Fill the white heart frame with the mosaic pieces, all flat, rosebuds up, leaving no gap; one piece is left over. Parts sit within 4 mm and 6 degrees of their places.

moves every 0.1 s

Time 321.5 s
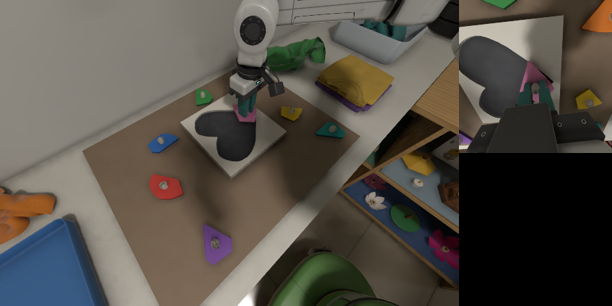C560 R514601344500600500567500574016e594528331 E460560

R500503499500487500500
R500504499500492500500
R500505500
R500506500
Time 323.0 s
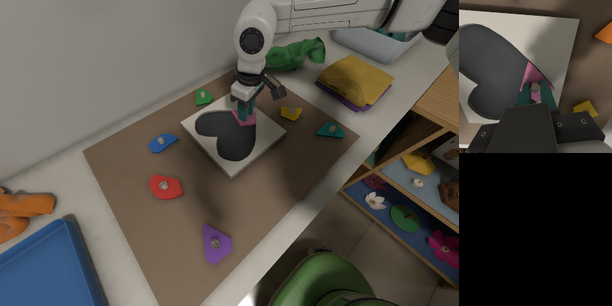C560 R514605344500600500557500582026e594530332 E460560

hold
hold
hold
R500493500
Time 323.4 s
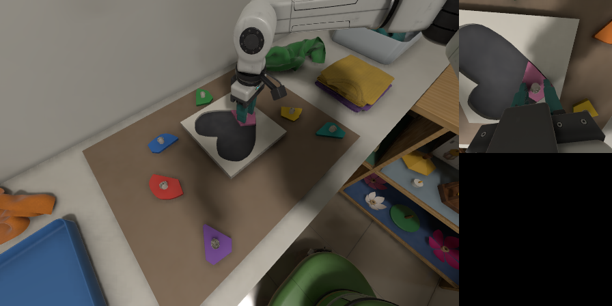C560 R514605344500600500557500582032e594530332 E460560

R498482501
R490475507501502500500
R476476517500506500500
R465483525500510500500
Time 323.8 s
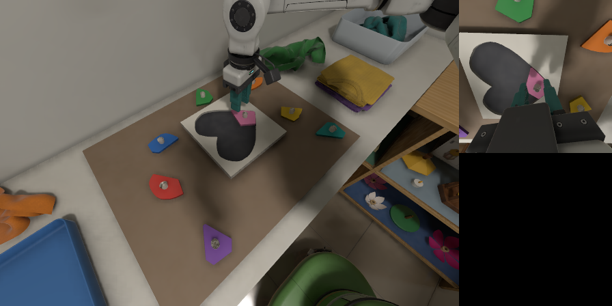C560 R507595349500600500562500579032e590526333 E460560

R459491530500513500500
R458497531500514500500
R457500531500514500500
R458502530501513500500
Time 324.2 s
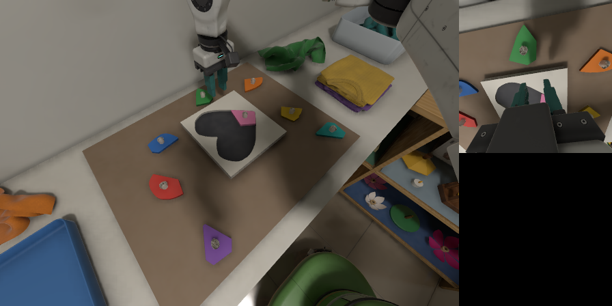C560 R490594361500600499576500565032e571526338 E460560

R461504528501511500500
R469507523501508500500
R481512515
R491512508
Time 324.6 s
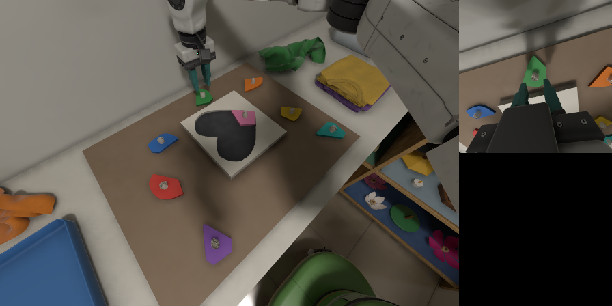C560 R479598369501600499581500558032e555529339 E460560

R497507503
hold
hold
hold
R501508500
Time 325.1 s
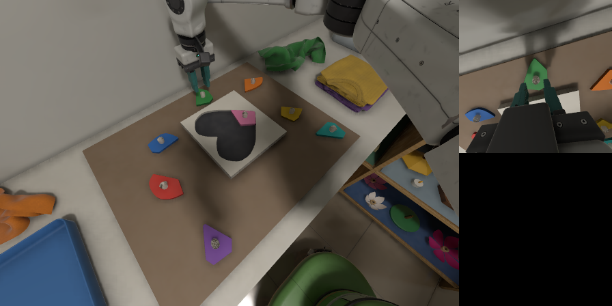C560 R478599370501600500581500558032e554530339 E460560

R501515500
R501519500
R500516500500500501468
R500512500
